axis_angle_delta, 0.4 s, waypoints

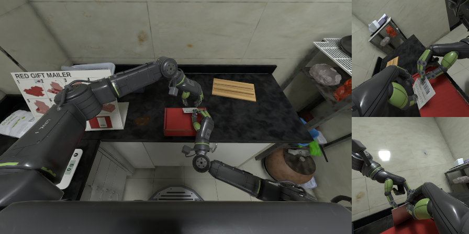R 457 -86 926, 90 37 -22, 42 -66 62, 0, tips 15 45 123, 23 53 124, 6 54 124, -10 43 56, -22 42 51. L 510 -73 931, 0 -1 -100, -8 100 -1, 28, tips 15 -25 124, 24 -69 125, 6 -69 125, -10 -41 66, -21 -39 60. Base. Head 0 55. Camera 95 -1 1413, 57 0 -82, 0 -100 0

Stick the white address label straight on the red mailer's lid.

right position: -1.2 0.0 -1.9; rotation: -0.22 -0.96 -0.19 0.1; thumb: 0.2 0.9 -0.3; index: -0.2 -0.8 -0.3; middle: -0.1 -0.5 -0.2; ring: 0.0 0.0 0.0; little: 0.1 0.0 0.0
left position: 0.0 0.0 0.0; gripper: 2.9; thumb: 0.0 0.1 0.0; index: 0.0 0.0 0.0; middle: 0.0 0.0 0.0; ring: 0.0 0.0 0.0; little: 0.0 0.0 -0.1
base: 0.0 0.0 0.0
